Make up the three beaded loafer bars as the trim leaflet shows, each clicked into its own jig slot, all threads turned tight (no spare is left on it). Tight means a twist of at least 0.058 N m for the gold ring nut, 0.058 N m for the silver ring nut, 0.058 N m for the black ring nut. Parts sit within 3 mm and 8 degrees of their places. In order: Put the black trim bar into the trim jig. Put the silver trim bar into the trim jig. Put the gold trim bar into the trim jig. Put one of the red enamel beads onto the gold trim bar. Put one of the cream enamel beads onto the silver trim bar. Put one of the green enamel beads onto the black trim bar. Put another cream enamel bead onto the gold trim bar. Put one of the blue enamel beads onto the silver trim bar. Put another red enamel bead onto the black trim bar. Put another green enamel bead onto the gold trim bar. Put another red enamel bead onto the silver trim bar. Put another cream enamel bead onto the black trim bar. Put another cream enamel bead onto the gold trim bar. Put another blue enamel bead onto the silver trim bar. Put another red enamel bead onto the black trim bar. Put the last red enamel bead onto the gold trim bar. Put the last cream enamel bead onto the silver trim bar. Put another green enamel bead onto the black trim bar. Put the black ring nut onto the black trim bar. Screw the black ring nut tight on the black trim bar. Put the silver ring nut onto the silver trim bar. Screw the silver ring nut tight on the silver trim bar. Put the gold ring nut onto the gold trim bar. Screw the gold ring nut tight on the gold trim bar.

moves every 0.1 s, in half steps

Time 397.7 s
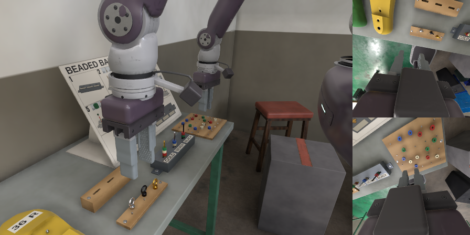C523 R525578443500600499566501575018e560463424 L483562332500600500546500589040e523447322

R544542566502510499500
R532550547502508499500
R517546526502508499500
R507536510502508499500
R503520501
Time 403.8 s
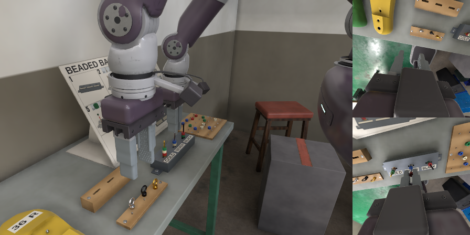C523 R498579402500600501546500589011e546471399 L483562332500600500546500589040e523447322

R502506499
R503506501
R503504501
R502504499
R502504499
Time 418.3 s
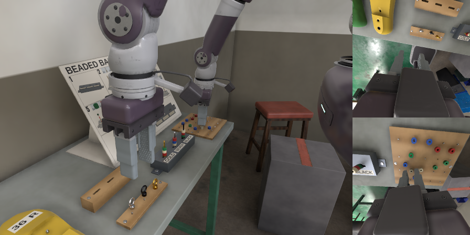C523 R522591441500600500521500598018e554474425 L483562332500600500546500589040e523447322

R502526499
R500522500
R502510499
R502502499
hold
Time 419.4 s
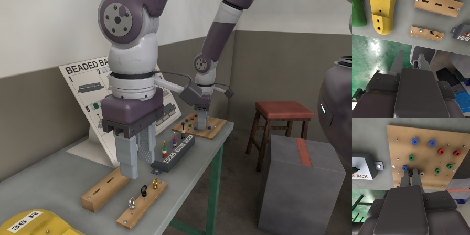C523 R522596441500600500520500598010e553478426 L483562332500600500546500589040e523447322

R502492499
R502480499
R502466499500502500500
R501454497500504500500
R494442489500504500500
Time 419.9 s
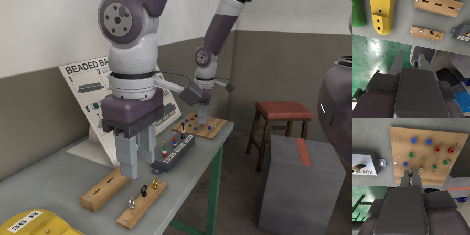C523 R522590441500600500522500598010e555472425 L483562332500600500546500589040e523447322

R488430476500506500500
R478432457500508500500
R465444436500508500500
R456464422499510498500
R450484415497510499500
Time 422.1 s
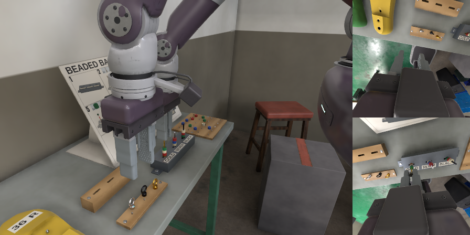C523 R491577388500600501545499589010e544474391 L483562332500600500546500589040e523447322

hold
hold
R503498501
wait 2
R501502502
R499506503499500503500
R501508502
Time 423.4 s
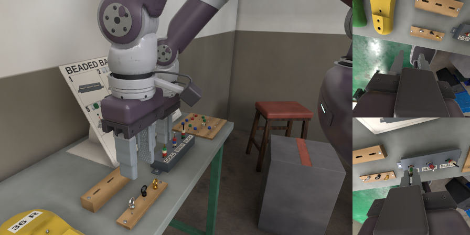C523 R491580389500600500545500589010e543476391 L483562332500600500546500589040e523447322

R503504501
R503506501
hold
R503502501
hold
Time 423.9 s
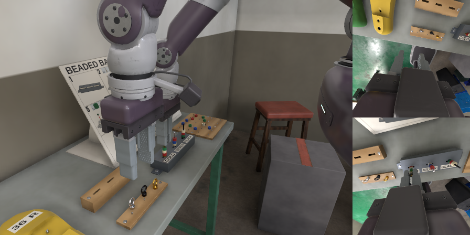C523 R491582389500600500545500589010e543477391 L483562332500600500546500589040e523447323

hold
R503502501
R503506501
R503512501
R503514501
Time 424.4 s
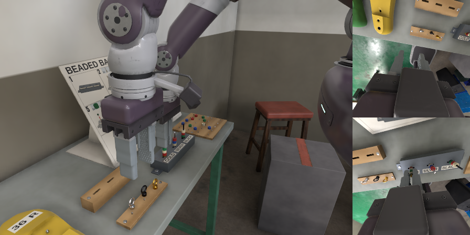C523 R491584389500600500545500589010e542478391 L483562332500600500546500589040e523447323

R503510501
R503504501
hold
hold
hold
R503502501500500500510
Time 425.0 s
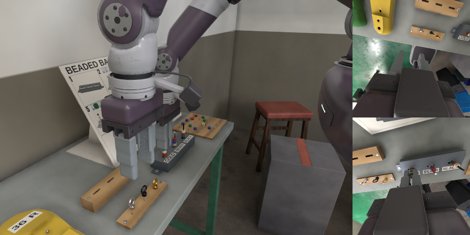C523 R491585389499600500545500589010e542479391 L483562332500600500546500589040e523447323

R503502501500500500508
hold
hold
R504492499
R504484499
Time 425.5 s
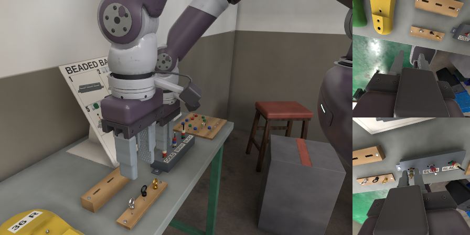C523 R491584389500600500545500589018e542479391 L483562332500600500546500589040e523447323

R503476501
R503470501
R506466506
R512466519
R520476538
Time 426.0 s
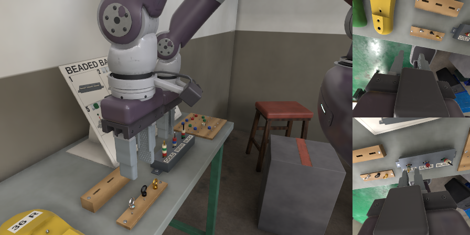C523 R493576391499600500545500589018e545473392 L483562332500600500546500589040e523447323

R531488557
R538494572
R543496581
R543498583
R544500585
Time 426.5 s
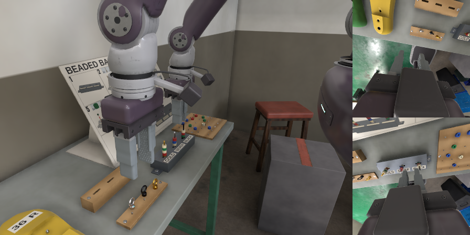C523 R503576412499600499545501589018e549467403 L483562332500600500546500589040e523447322

R546500584
R544500585
R543508583
R540520580
R536538566
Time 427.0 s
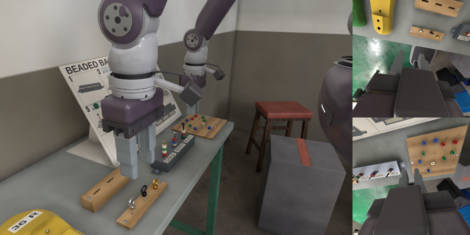C523 R514579434499600499545501589018e554466417 L483562332500600500546500589040e523447322

R525554547
R515556529
R508546512
R503530503
R500514500
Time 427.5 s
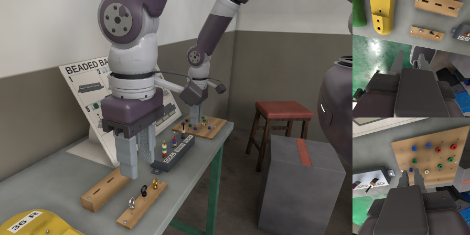C523 R516591440500600499545501589018e552475423 L483562332500600500546500589040e523447322

R502506499
hold
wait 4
R499498498
hold
hold
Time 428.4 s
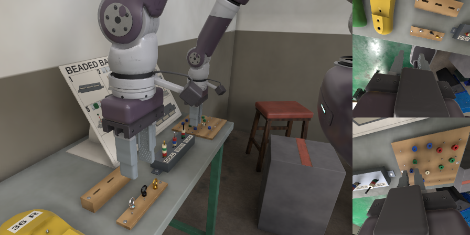C523 R516592439499600500545500589018e552476423 L483562332500600500546500589040e523447322

R502498499
hold
R502500499
R502512499
R502524499
R502522499502502499500
R502512499
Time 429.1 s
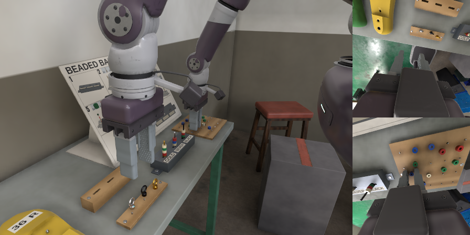C523 R516596439500600500546500589018e551479423 L483562332500600500546500589040e523447322

R502504499500500500500
hold
hold
R502498499500500500482
hold
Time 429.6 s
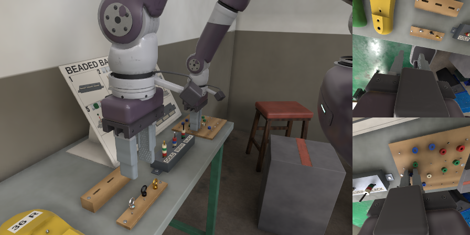C523 R516596439500600500545500589011e551480424 L483562332500600500546500589040e523447322

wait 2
R502496499
R502484499
R502472499
R502458499
R501446496
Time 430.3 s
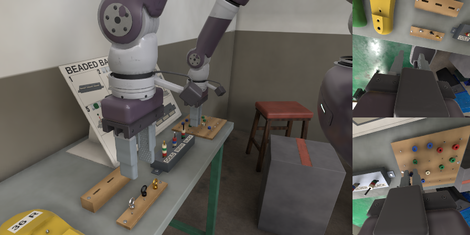C523 R516591439500600500545500589011e552475423 L483562332500600500546500589040e523447322

R495430483
R485424467
R472440440
R463464417
R458484406
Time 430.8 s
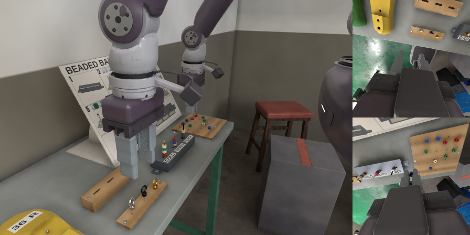C523 R510575427500600501545499589011e553464413 L484562332500600500545500589040e523447323

R455496403
R458502406
R463504417
R472506438
R483508459
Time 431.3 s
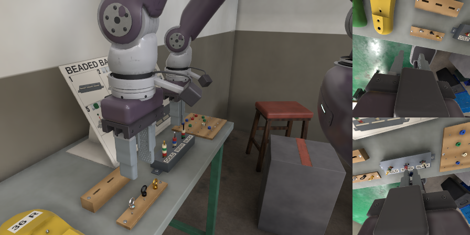C523 R500575404501600501545499589011e548468400 L483562332500600500546500589040e523447323

R491510480
R498508492
hold
hold
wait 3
R503500503
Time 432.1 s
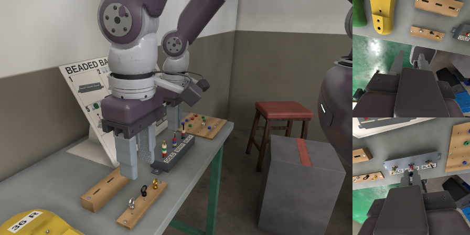C523 R498577401500600500545500589011e547470398 L483562332500600500546500589040e523447322

hold
hold
hold
R504502499
R504506499
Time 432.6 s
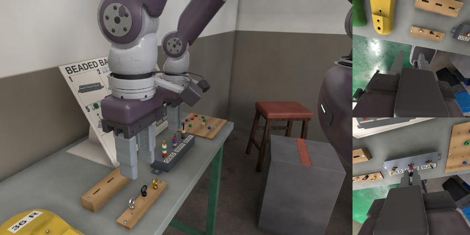C523 R498578402500600500545500589011e547470399 L483562332500600500546500589040e523447322

R502506499
R503506501
R503506501
R502506499
R502506499
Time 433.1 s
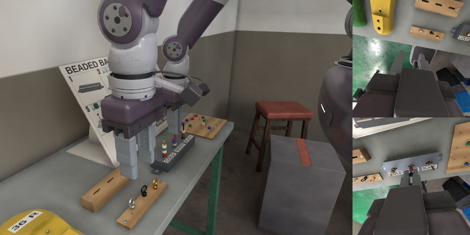C523 R498580402500600500545500589011e546471398 L483562332500600500546500589040e523447322

R503506501
R503504501
R503506501
hold
hold
R503500501
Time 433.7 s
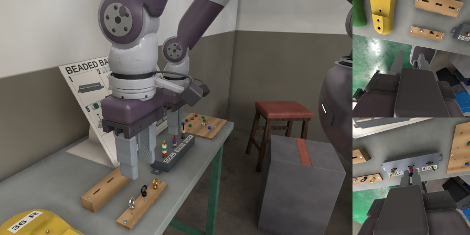C523 R498580402500600500545500589011e546472399 L483562332500600500546500589040e523447323

R503494501
hold
hold
R502500499
R502502499
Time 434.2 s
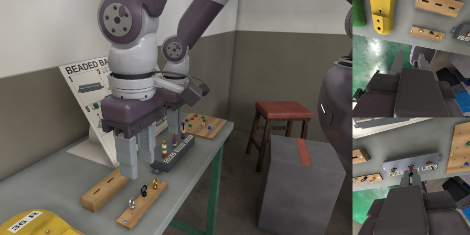C523 R498580402500600500545500589011e546472399 L483562332500600500546500589040e523447322

R503504501
R503504501
R503502501
hold
hold
R502504499
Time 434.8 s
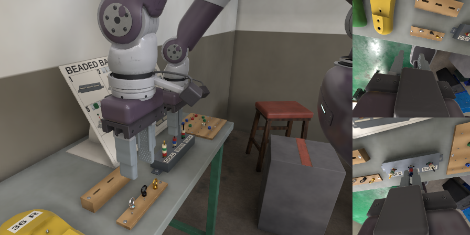C523 R498581402500600500545500589011e546472399 L483562332500600500546500589040e523447322

R502508499
R503512501
R503514501
R503510501
R502504499
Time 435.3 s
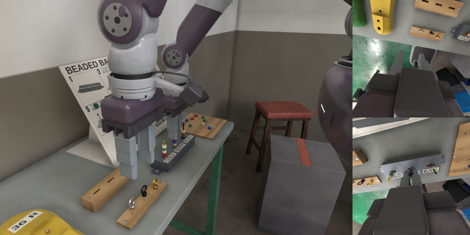C523 R498585402500600500545500589011e545475399 L483562332500600500546500589040e523447322

hold
hold
R503500501498500501510
R503500501498500501507
R502498499
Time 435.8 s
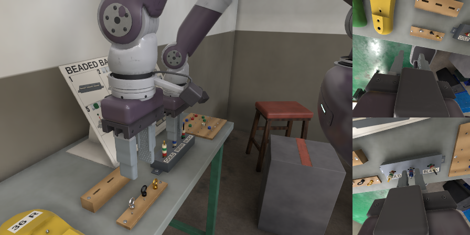C523 R498585402500600500545500589020e545475399 L483562332500600500546500589040e523447323

R504490499
R504480501
R503472501
R503468503
R507468517
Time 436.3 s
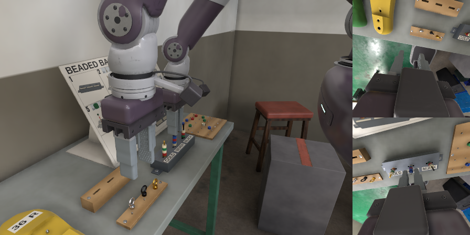C523 R498580402500600500545500589018e546471399 L483562332500600500546500589040e523447322

R513470534500498500500
R521480560
R528492581502498499500
R533498597502498499500
R534500600500496500500
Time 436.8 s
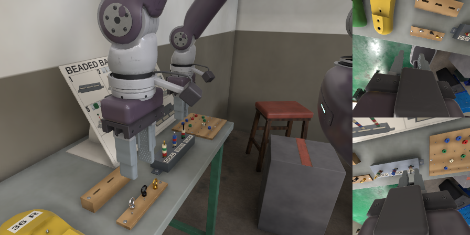C523 R504575420500600500544500590018e550467409 L483562332500600500546500589040e523447322

R535502602
R537502604502498499500
R537506604502496499500
R535510604502496499500
R534518600502496499500
